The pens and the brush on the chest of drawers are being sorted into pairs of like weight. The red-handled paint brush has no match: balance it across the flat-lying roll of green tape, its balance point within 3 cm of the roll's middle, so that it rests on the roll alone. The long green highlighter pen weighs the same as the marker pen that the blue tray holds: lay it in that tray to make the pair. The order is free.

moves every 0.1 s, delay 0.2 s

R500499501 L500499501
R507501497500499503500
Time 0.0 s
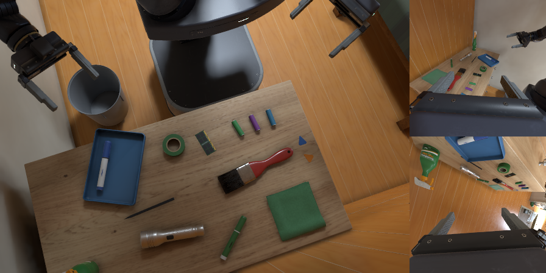C576 R427680320567531433557537574110e428605396 L554669346427533440436497576110e581605443

R519505490501497507500
R530508484501494512500
R537510481501493515490
R539510479501492516500
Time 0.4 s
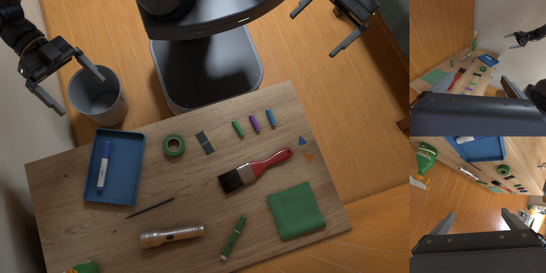C576 R434682316567539436549542577110e429605398 L554669346427533440436497576110e581605444

R539510479500491517491 L500500501
R537510480500491517500
R537509480499491517491
R535509481499490516500
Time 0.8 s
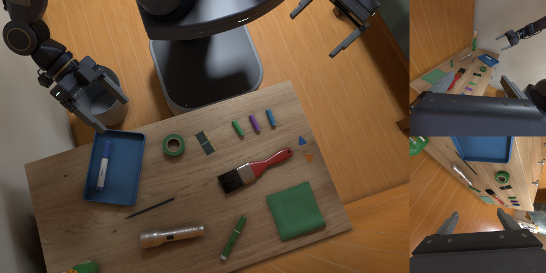C576 R451687306562556446526550582091e429605397 L554669346427533440436497576110e581605444

R535509481498490516490
R534509481498490516500
R533509481498490516491
R533508481497489515500
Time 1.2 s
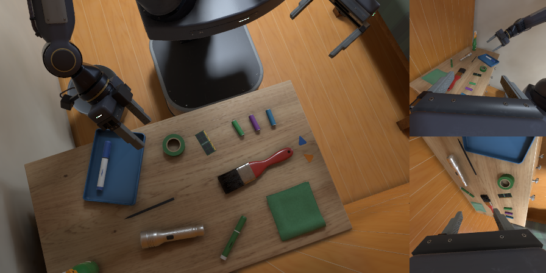C576 R466691297555570454501555583072e429606389 L554669346427533440436497576110e581605444

R533507482497490515491
R533508481497490515500
R532508481497490515490
R532508481497490516500
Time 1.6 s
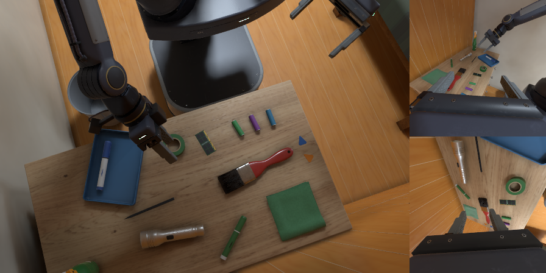C576 R481695287544580459474555579054e435608376 L554669346427533440436497576110e581605444

R532507481497490516500
R532508481497490516500
R531508480497490516500
R532509479498490516500
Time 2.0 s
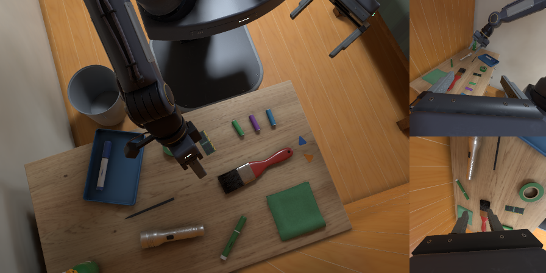C576 R495699278530587462450548571044e450611364 L554669346427533440436497576110e581605444

R532510479498491516500
R533512477497491516500
R532513477497491517500
R530516476498492517500
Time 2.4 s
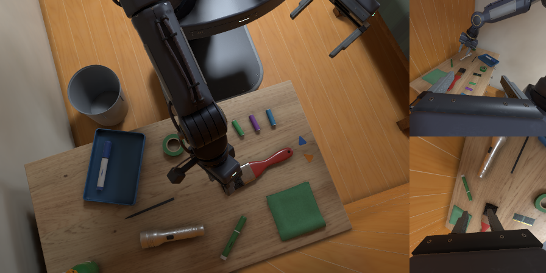C576 R509704268513592463429535561044e469619354 L554669346427533440435497576110e581605444

R529520475498493517500
R521525476499494516500
R510528481499495514500
R502522488499497509500
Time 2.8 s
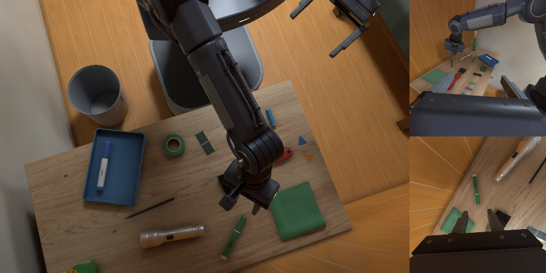C576 R521713257493592462416515552044e489636345 L554670346427533440435497576110e581605444

R500509496
R498499500499499500500
hold
R499499500500500500500
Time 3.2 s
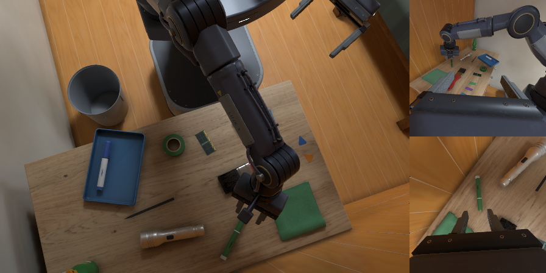C576 R522719253487591461414509550044e493643342 L554669347427533440436497576110e581605444

R498508497
R496520493
R494530489
R493534487
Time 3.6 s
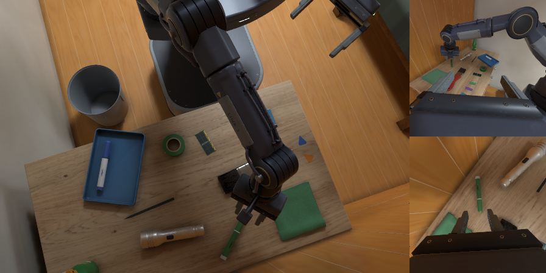C576 R521723252486591461414508550044e493646341 L554669347427533440436497576110e581605444

R494530489
R495523491
R497513495
hold
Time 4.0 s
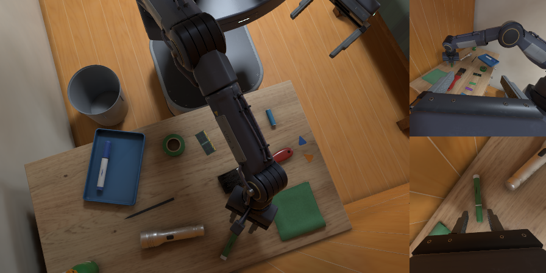C576 R519736247486591461414508550044e493657336 L554669346427533440436497576110e581605444

hold
R499499501
hold
hold
R498499501
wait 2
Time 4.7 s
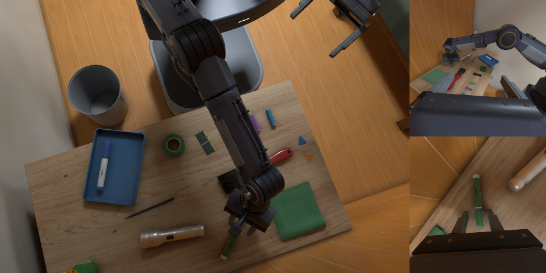C576 R518737246487591461414508550044e493658335 L554669346427533440436497576110e581605444

R500499501500500500460
R500499501500500500460
R499499501500500500460
R499499501
R499499501500500500467
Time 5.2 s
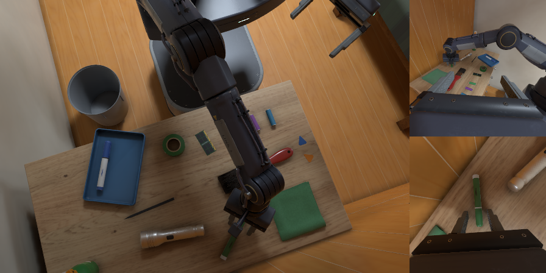C576 R518737246486591461414508550033e493658335 L554669346427533440436497576110e581605444

hold
hold
R499490501
R498476502
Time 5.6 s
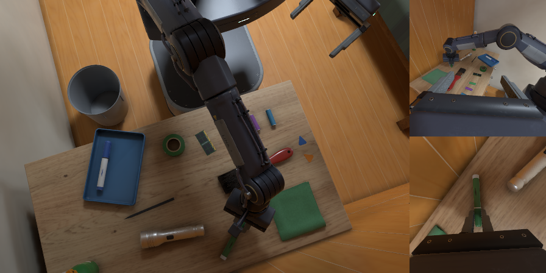C576 R518737246486591461414508550015e493658335 L554669346427533440436497576110e581605444

R492465506500499500500
R482461512500497500500
R470467518500495500500
R461480523500494500500
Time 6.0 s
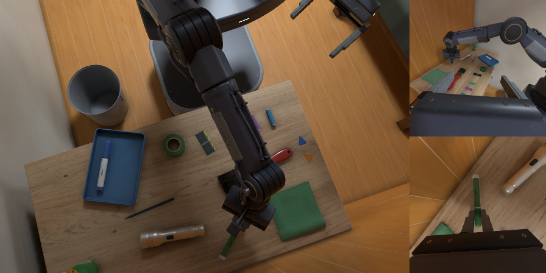C576 R515724249487591461413508548015e489646339 L554669346427533440436497576110e581605444

R456490527500494500500
R455496528501494500500
R454499528501494500500
R455499527501494500500
